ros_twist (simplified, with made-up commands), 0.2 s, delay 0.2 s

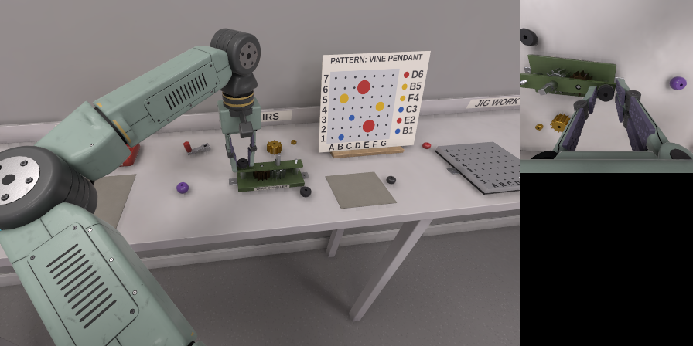R 719 40 72, 0 0 -100, -23 97 0, 30. Camera 240 0 444, 76 0 -66, -1 -100 0

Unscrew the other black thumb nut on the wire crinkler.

twist: {linear: {x: 0.000, y: 0.000, z: 0.000}, angular: {x: 0.00, y: 0.00, z: 0.00}}
gripper: {position: 0.000}
